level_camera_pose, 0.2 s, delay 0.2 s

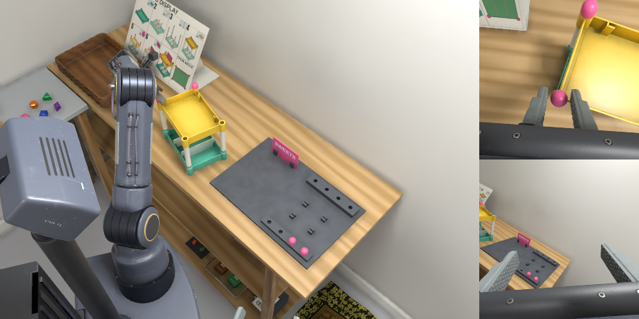R 52 881 296, 37 7 93, 85 -43 -31, 110. L -278 1116 1135, 32 90 30, 70 -1 -71, 30. Base. Camera 1327, 0 79 61, 100 0 0
R513720324537507593585457469110 L431779534532590530570499429030 B500500500

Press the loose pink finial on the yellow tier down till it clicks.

L431774534
